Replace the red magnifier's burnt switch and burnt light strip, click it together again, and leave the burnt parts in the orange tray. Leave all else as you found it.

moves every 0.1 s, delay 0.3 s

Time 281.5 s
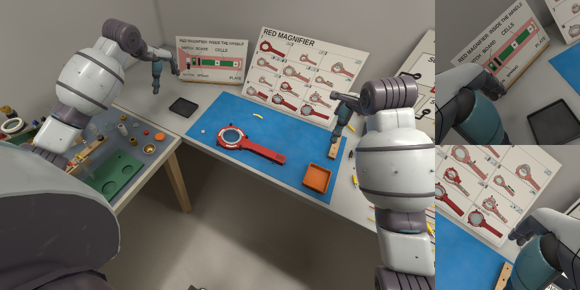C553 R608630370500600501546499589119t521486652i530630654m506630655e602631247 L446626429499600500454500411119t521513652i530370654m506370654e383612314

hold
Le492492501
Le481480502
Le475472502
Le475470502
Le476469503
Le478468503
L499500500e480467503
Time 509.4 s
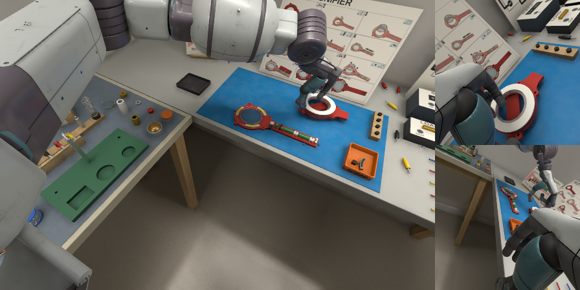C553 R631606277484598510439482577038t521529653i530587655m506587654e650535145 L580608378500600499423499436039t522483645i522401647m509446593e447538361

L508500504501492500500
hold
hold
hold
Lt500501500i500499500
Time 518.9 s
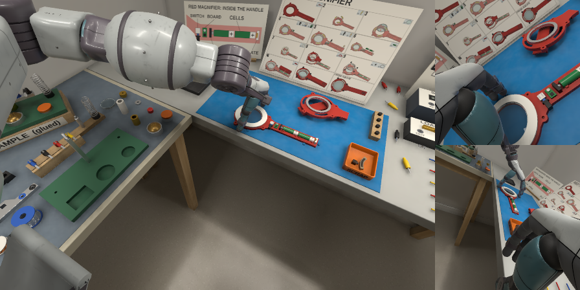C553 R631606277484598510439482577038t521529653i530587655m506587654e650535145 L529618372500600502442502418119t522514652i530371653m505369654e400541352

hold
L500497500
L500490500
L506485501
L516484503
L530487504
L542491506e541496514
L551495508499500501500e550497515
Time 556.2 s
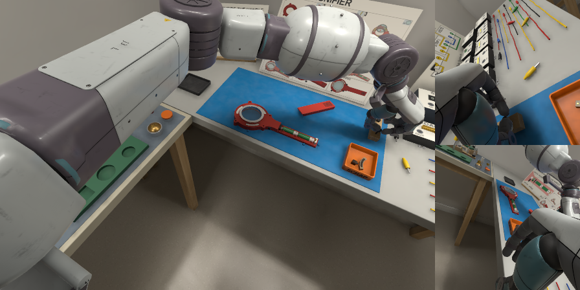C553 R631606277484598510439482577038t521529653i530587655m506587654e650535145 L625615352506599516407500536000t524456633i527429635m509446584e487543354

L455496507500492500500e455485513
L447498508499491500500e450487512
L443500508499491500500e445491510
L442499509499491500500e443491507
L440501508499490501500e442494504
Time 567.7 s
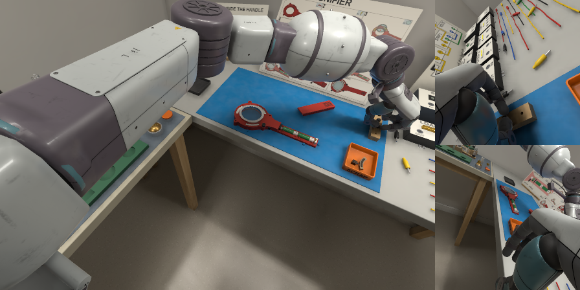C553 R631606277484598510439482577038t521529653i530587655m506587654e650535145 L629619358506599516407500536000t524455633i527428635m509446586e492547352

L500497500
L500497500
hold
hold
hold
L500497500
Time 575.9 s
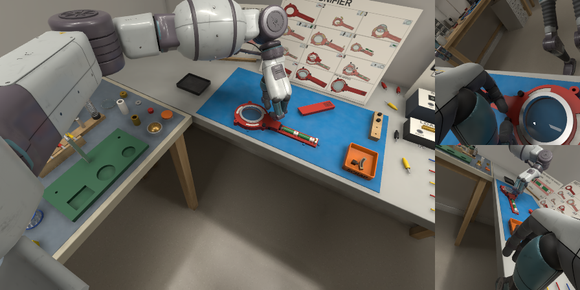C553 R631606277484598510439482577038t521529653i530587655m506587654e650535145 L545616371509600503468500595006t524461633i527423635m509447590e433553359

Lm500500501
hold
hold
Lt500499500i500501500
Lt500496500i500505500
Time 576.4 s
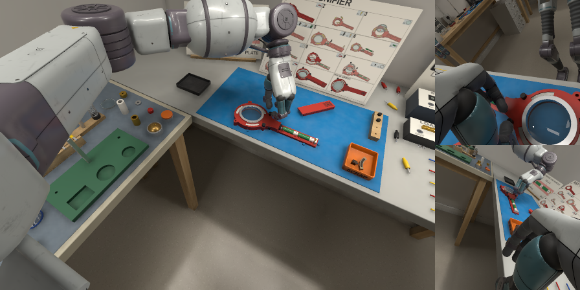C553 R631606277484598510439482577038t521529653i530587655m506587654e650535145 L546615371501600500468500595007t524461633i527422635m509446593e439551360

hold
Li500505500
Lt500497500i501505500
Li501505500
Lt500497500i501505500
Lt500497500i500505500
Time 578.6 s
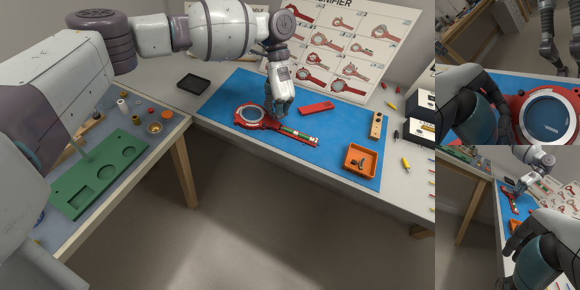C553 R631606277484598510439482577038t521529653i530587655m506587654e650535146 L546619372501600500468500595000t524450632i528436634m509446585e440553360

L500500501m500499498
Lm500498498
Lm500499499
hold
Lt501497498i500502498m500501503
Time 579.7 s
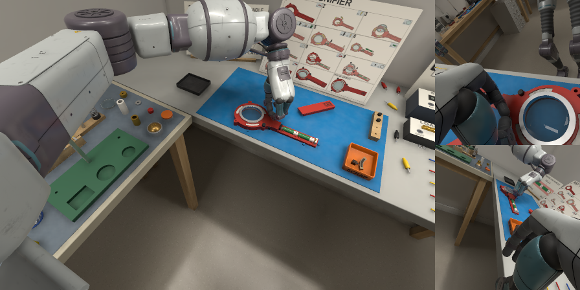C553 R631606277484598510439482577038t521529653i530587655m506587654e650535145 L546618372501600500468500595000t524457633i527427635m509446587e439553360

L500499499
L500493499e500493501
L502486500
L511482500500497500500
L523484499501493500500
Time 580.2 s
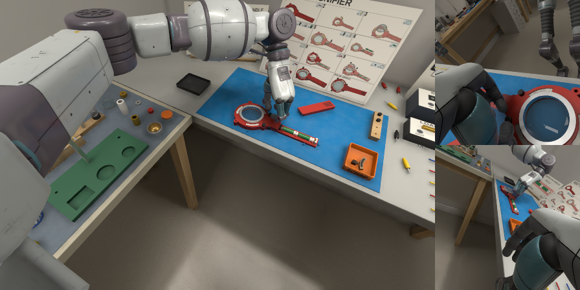C553 R631606277484598510439482577038t521529653i530587655m506587654e650535145 L546618371501600500468500595008t524462633i526422635m509446592e439551360

L539488498502489499500e522493502
L551494497503486498500e529495501
L558498496503483498500e535498500
L562498497503482497500e536498498
L563500497504482497500e536498496
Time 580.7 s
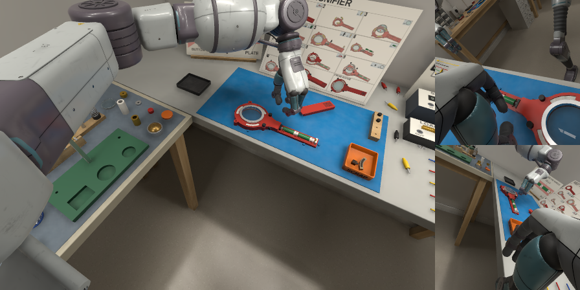C553 R631606277484598510439482577038t521529653i530587655m506587654e650535145 L555610371501600501459499591008t524462633i526422635m509446592e445548361

L563499496504482496500e536498495
L563500496504482496500e538497494
L562501497504482496500e539496492
L562500497504482495500e540494491
L560499497504483495500e538494489
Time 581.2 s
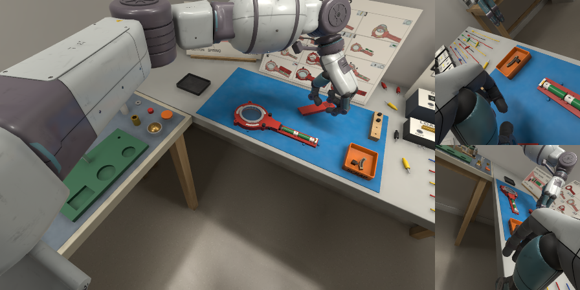C553 R631606277484598510439482577038t521529653i530587655m506587654e650535145 L588610370502600507432497573008t524462633i526422635m509446592e466547359

L553501496503485495500e534496488
L546500497503487495500
L537501498503489496500
L529505498503491497500
L519508500502495498500
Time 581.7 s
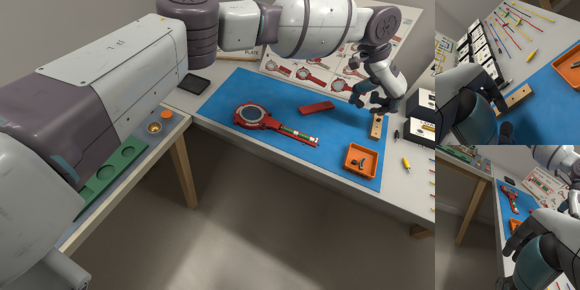C553 R631606277484598510439482577038t521529653i530587655m506587654e650535145 L623610368505599513411498546008t524462633i526422635m509446592e492544352

L509510500501498498500
L503507500501499499500
L500502501
hold
hold
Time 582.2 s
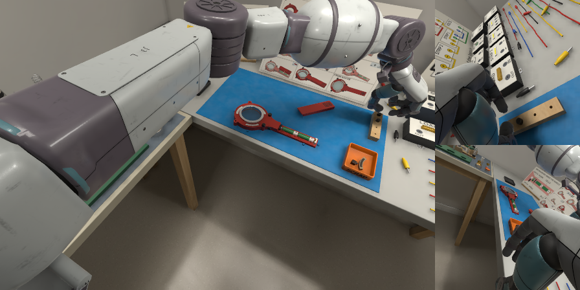C553 R631606277484598510439482577038t521529653i530587655m506587654e650535145 L634613368506599515407500536008t524462633i526422635m509446592e499546349

L498507495
L497512492e495502502
L497513494e497503502
L499510499e499504500
L500509500
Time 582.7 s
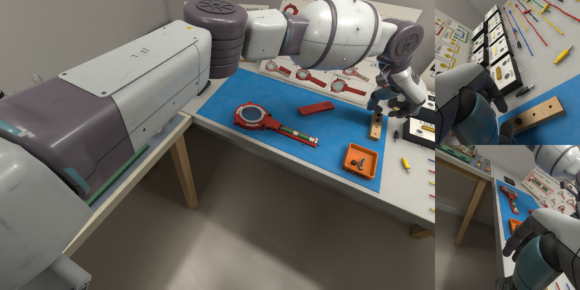C553 R631606277484598510439482577038t521529653i530587655m506587654e650535145 L634614367506599516407500536008t524462633i526422635m509446592e499546349

L501506500
hold
hold
hold
hold
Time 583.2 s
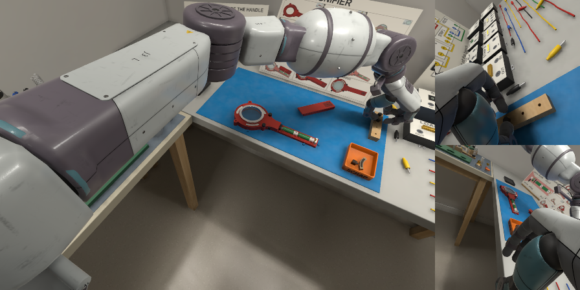C553 R631606277484598510439482577038t521529653i530587655m506587654e650535145 L633620365506599516407500536008t524462633i526422635m509446592e498548349

Lt500497500i500502500
Lt500494500i500505500
hold
Li500505500
Lt500498500i500505500
Lt500498500i501505500
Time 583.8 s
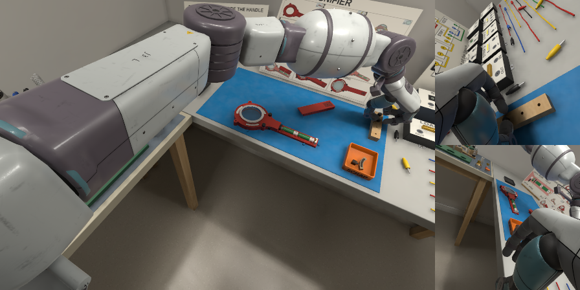C553 R631606277484598510439482577038t521529653i530587655m506587654e650535145 L633620365506599516407500536003t524458633i526424635m509446592e498548349

Lt500498500i501505500
Lt500501500i500501499
Lt500499499i500502498m500500498
Lm500501496
Lt501497499i501503499
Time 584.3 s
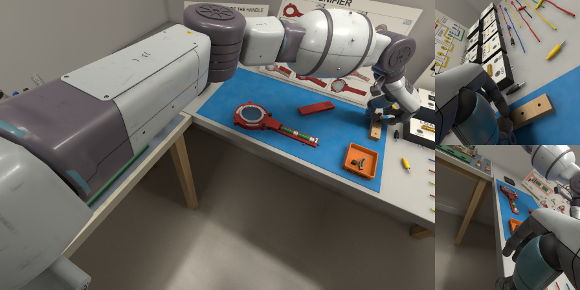C553 R631606277484598510439482577038t521529653i530587655m506587654e650535145 L633619365506598516407500536000t524456634i527430636m509446592e498548349

Lm500500496
Lm500500496
L500498500m500500496
L500497500
Lm500499498
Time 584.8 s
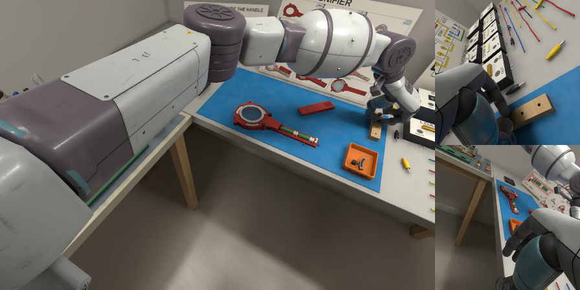C553 R631606277484598510439482577038t521529653i530587655m506587654e650535145 L633620365506599516407500536000t524456633i528430636m509446587e498548349

hold
hold
L500497500
L500494500
L499491500
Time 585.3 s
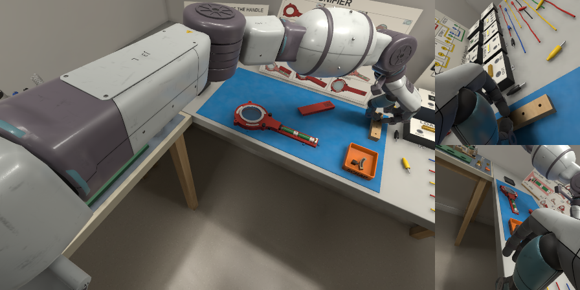C553 R631606277484598510439482577038t521529653i530587655m506587654e650535145 L633619365506599516407500536000t524456633i528430636m509445584e498547349

L499490500
L497487501
L493485501
L480488505500499500500e478488510
L466492508499498500500e465489515
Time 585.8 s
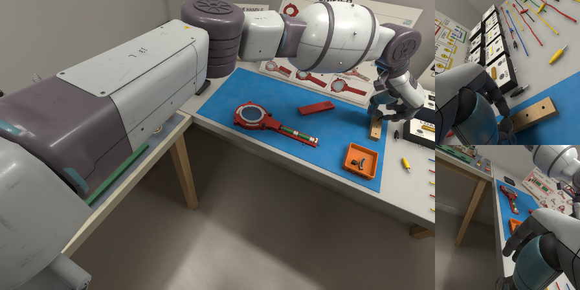C553 R631606277484598510439482577038t521529653i530587655m506587654e650535145 L633615365506598516407500536000t524456633i528430636m509445584e497546349

L454495512499498500500e451492517
L445500513499498500500e446495518
L441501514499497500500e442496516
L439501514499497500500e440497512
L439499514499497500500e440496508
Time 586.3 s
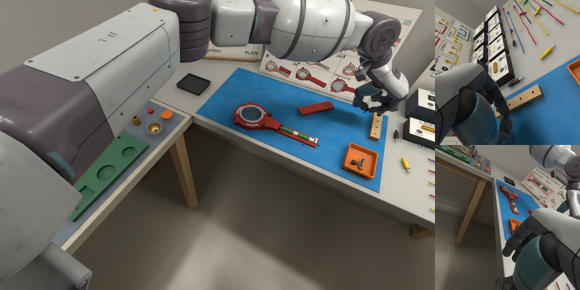C553 R631606277483598510439482577038t521529653i530587655m506587654e650535145 L617610369506598517406500534000t524456633i528430636m509445584e483541356

L438501514e441497505
L438502514499498501500e442499502
L439501515499497501500e444499499
L439500515499497501500e443499495
L439501515499497501500e443500492
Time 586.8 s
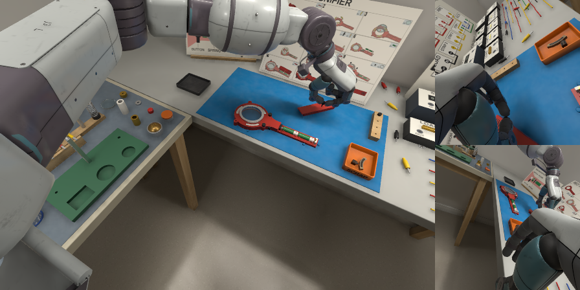C553 R631606277483598510439482577038t521529653i530587655m506587654e650535145 L584610377506598517404501529000t524456633i528430636m509445584e450538361

L440501515499497501500e446500490
L442502513499497501500e451501489
L449500512e456500488
L456501511499498500500e463500488
L464503509
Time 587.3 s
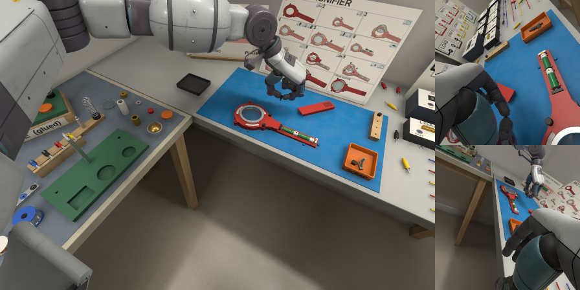C553 R631606277483598510439482577038t521529653i530587655m506587654e650535145 L548610385505598517403501523000t524456633i528430636m509445584e414538357

L471506507500499501500
L482509504500499501500
L492510502
L498507501
hold
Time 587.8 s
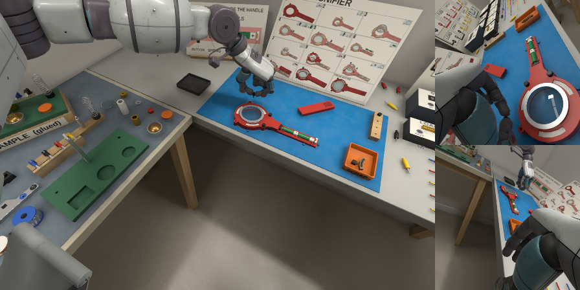C553 R631606277484598510439482577038t521529653i530587655m506587654e650535145 L531612389504598517402501520000t524456633i528430636m509445584e400539352

hold
hold
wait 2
L500501499
L499502498
L498503497
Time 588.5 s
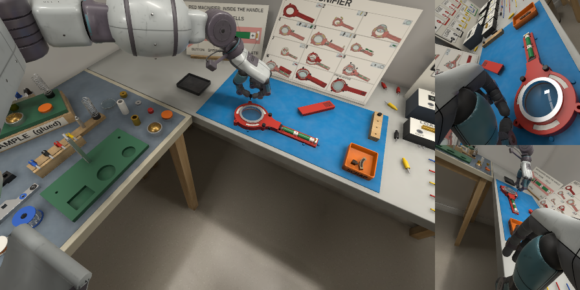C553 R631606277484598510439482577038t521529653i530587655m506587654e650535145 L530614389504599517402501520000t524456633i528430636m509445584e399540352

L499503498
L500504499
L501505500
L501504501
L501504501
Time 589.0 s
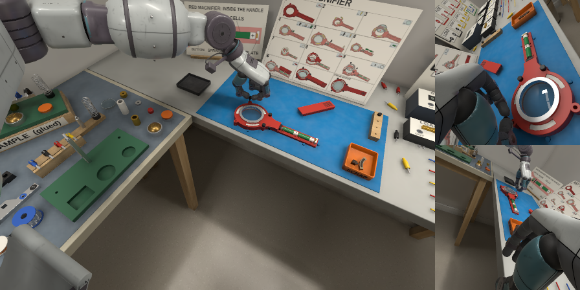C553 R631606277484598510439482577038t521529653i530587655m506587654e650535145 L529615389504599517402501520000t524456633i528430636m509445584e398540352

L500503500
L500503499
hold
hold
hold
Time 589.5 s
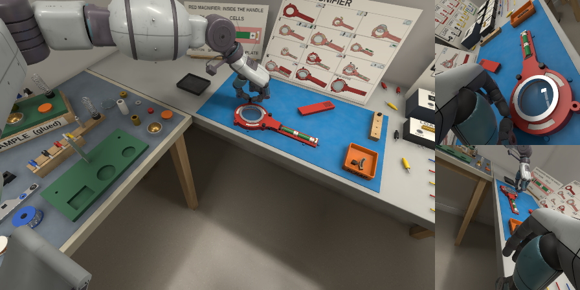C553 R631606277484598510439482577038t521529653i530587655m506587654e650535145 L530617389504599517402501520000t524456633i528430636m509445584e399541352

hold
hold
L500503501t500495498i500505498
L500505501t501492496i501507496m500500498
L500506501t501491496i501508496m500499497
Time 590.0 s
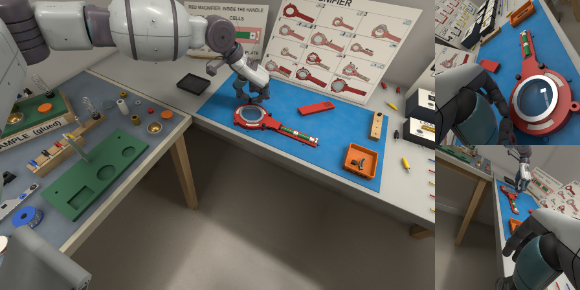C553 R631606277484598510439482577038t521529653i530587655m506587654e650535145 L530617389504599517402501520000t524456633i528430636m509445584e399541352

L500507501m500500497
L499509501m500499497e502500501
L499511502
L499513502
L499511502
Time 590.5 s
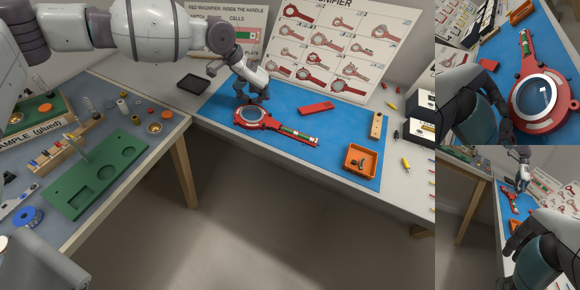C553 R631606277484598510439482577038t521529653i530587655m506587654e650535146 L530618389504598517402501520000t524456633i527430636m509445580e399542352

L499506501
L500502500
L500501500
hold
hold
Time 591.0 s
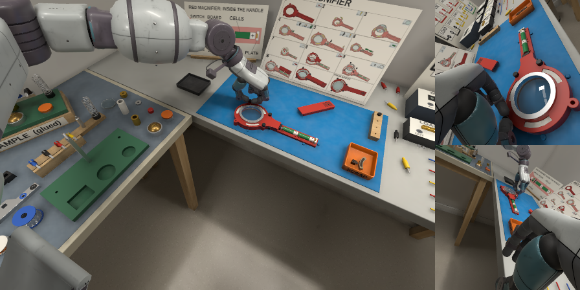C553 R631606277484598510439482577038t521529653i530587655m506587654e650535145 L530619389504599517402501520000t524456633i527430635m509444579e399542352

Lt500494498i501507497
Lt500498499i500502499
Lt500501500i500499500
hold
Lt500502500
Li500498500
Lt500504500i499496500
L500501500t500505500i499491500m500501504
Lt500504500i499491500m500500507
Lt500502500i499492501m500500507
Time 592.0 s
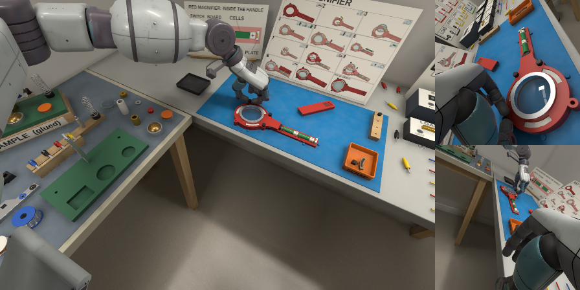C553 R631606277484598510439482577038t521529653i530587655m506587654e650535145 L529619389504599517402501520002t524458633i527428635m509444579e399542352

L500499500i499495501m500500507
L500494500m500501506
L502487500i500499501m500501506
L510482499i500503500
L520481497500501500500i500504500e516490507
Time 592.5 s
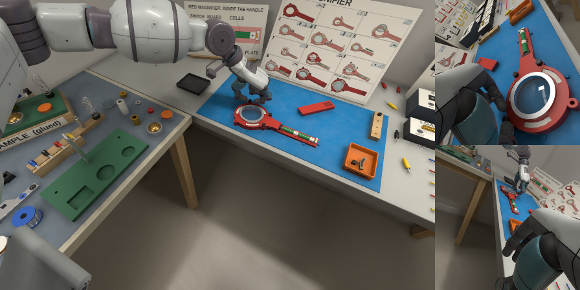C553 R631606277484598510439482577038t521529653i530587655m506587654e650535145 L529618389504599517402501520010t524462633i526418635m509445589e399541352

L535485495500502500500e528492511
L546490494500502500500i500502500e540495514
L555496493500502501500e549498515
L559498493500502500500e552499513
L560499492501503500500e555501511
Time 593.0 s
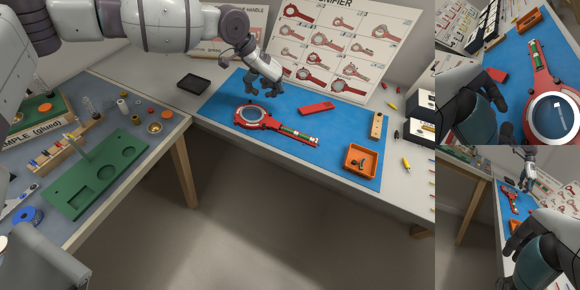C553 R631606277484598510439482577038t521529653i530587655m506587654e650535145 L544610387505599516403501522008t524462633i526422636m509446593e410538356

L560499492501503500500e556501508
L560500491501503500500e556502505
L561499492501503499500e557502502
L560501492e557504499
L560500492501502499500e558504496
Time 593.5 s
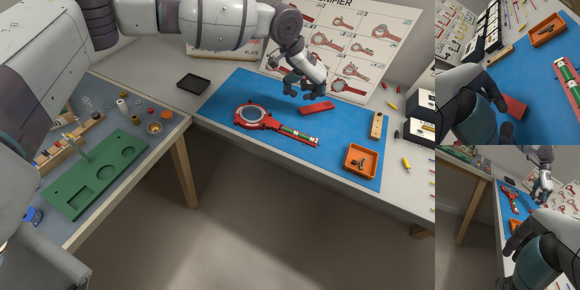C553 R631606277484598510439482577038t521529653i530587655m506587654e650535145 L572610383504599516404500527008t524462633i526422636m509446593e434538361

L560499492501503499500e559504493
L560499492501503499500e559505489
L558500492501502499500e559506486
L556500493501502499500e558506483
L549501493501502500500e552506481
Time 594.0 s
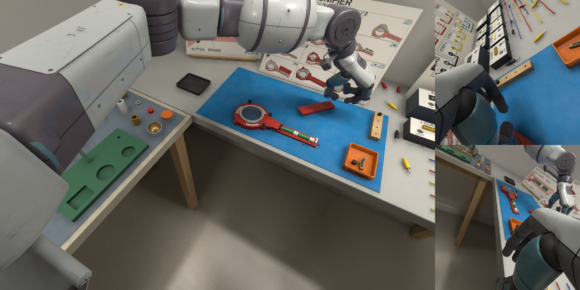C553 R631606277484598510439482577038t521529653i530587655m506587654e650535145 L605610379505599515405500531008t524462633i526422636m509446593e467540360

L543500494501502499500e545505481
L535501496
L527504497501501499500
L517507499
L508509500
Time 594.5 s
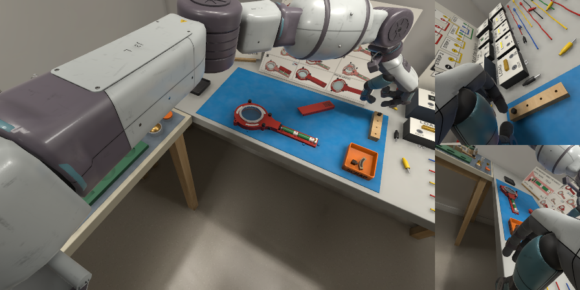C553 R631606277484598510439482577038t521529653i530587655m506587654e650535145 L632610375506599515406500535008t524462633i526422636m509446593e496543350

L502507501501500500500
hold
hold
hold
L498506496
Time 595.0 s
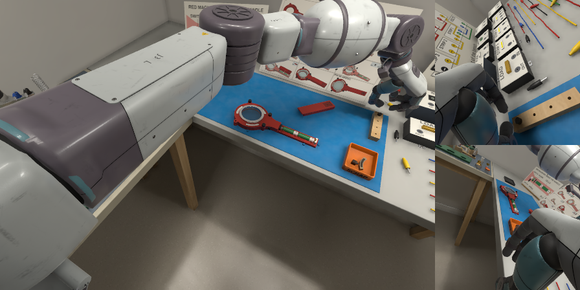C553 R631606277484598510439482577038t521529653i530587655m506587654e650535145 L638613374506599516407500536008t524462633i526422636m509446593e506546345

L496512492
L497513494
L499510498
L500508500
L501507500
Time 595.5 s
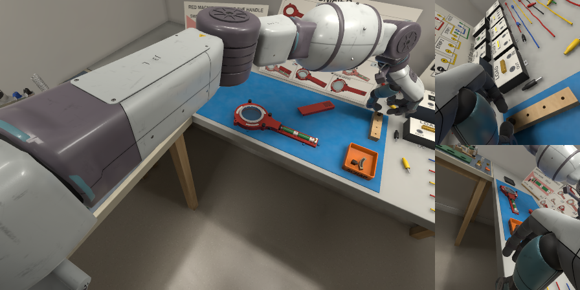C553 R631606277483598510439482577038t521529653i530587655m506587654e650535145 L637617372506599516407500536008t524462633i526422636m509446593e505548346

hold
hold
hold
hold
Li500502500
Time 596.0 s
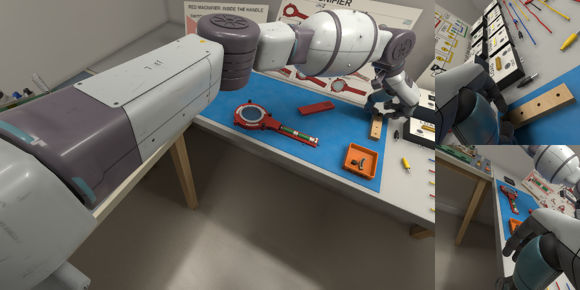C553 R631606277484598510439482577038t521529653i530587655m506587654e650535145 L637620372506599516407500536008t524462633i526422636m509446593e505550345

Lt500496501i501505500
Li501505500
Lt500496500i501505500
Lt500496500i500500499
hold
Lt500497500
Lt500496499
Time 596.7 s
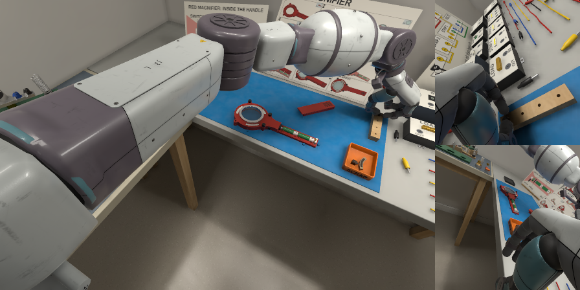C553 R631606277484598510439482577038t521529653i530587655m506587654e650535145 L637620372506599516407500536002t524458634i527427636m509445593e505550345

hold
Lt500500499i500501500
Lt500499499i500502499m500500497
Lm500501496
Li500502499
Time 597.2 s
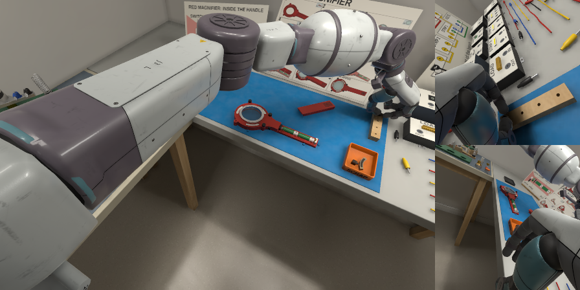C553 R631606277484598510439482577038t521529653i530587655m506587654e650535145 L637620372506599516407500536000t524454633i527425635m509445593e505550345

Lm500500496
Lm500500496
Lm500500496
Lm500500497
L500498499
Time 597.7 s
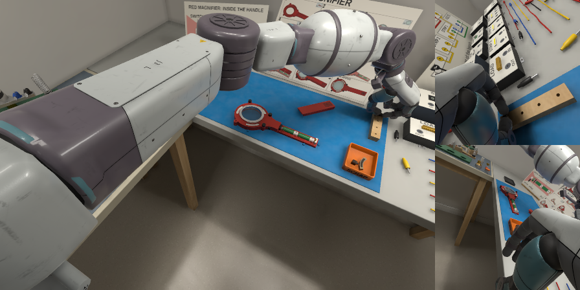C553 R631606277484598510439482577038t521529653i530587655m506587654e650535145 L637620372506599516407500536000t524454633i527427634m509446588e505550345

L500497499m500499498
L500497500
hold
hold
hold
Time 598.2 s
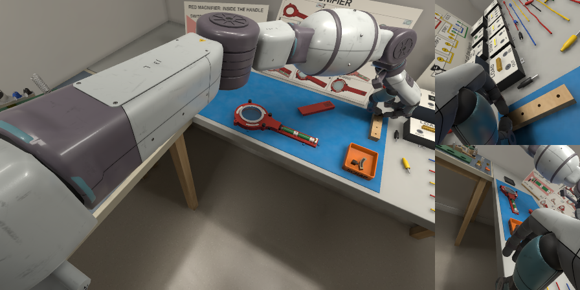C553 R631606277484598510439482577038t521529653i530587655m506587654e650535145 L637619372506599516407500536000t524454633i527427634m509446584e504550345

L500498500
L500494500e498493501
L500492500
L499491500
L497488500
